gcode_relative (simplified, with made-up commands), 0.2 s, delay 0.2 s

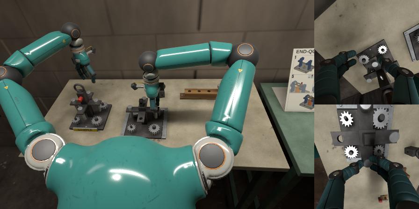R 400 -42 976, 8 0 -100, 100 0 8, 11, tips 0 -14 144, 12 13 146, -12 15 146. L 558 292 1016, 0 0 -100, -58 -81 0, 48, tips 0 33 145, 12 -32 147, -12 -32 147. Base. Camera -199 -137 1571, 71 10 -70, 7 -100 -7

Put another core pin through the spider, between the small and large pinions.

T1 G91 G1 X0.0 Y-0.1 Z0.4 A0.0 B0.0 C0.0 S0.0
T1 M100 (thumb) 0.0 -21.2 10.1
T1 M100 (index) 0.0 17.5 6.9
T1 M100 (middle) 0.0 19.8 7.9
T2 G91 G1 X0.0 Y0.0 Z0.0 A0.0 B0.0 C0.0 S49.0
